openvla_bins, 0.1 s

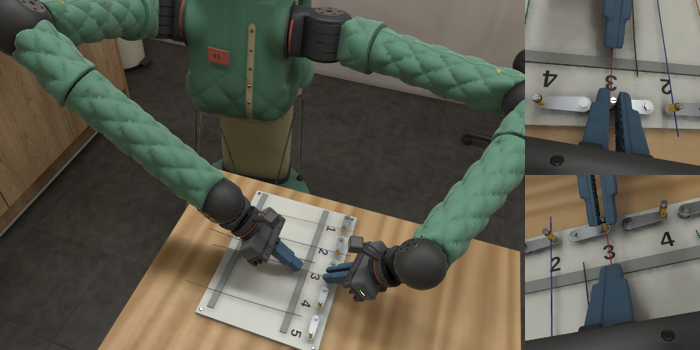R 68 185 1002, 71 64 28, -35 67 -66, 0. L 140 203 982, -63 25 74, 48 -62 62, 8. Base. Camera 1679, 1 -70 -71

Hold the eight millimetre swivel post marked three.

129 128 128 128 128 128 0 128 128 128 128 128 128 0 128 128 128
